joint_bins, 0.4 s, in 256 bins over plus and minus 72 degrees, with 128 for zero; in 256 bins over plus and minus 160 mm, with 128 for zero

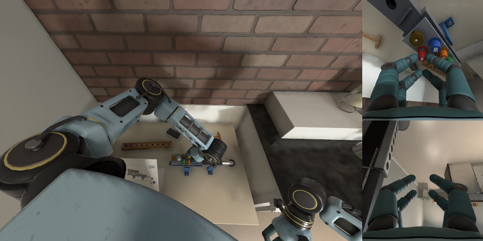R joints 58 66 -94 127 88 -100 136, 191 -269 1063, -61 -20 -76, 31 -95 0, 26, tips 18 -21 131, 19 21 131, -19 20 131, -19 -21 131. L joints 76 17 -118 100 -119 87 -100, 379 121 983, 14 42 -90, -97 24 -4, 12, tips 19 13 131, 19 -15 131, -19 -7 131, -19 7 131. Torso joints 925. Base. Camera 118 36 1617, 52 31 -80, 50 -86 0

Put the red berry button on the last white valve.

128 128 128 128 128 128 128 59 128 128 128 128 128 128 128 128 128 128 128 128 128 128 128 127 128 128 128 0 128 127 128 129 130 128 128 129 127 128 127 127 128 128 128 128
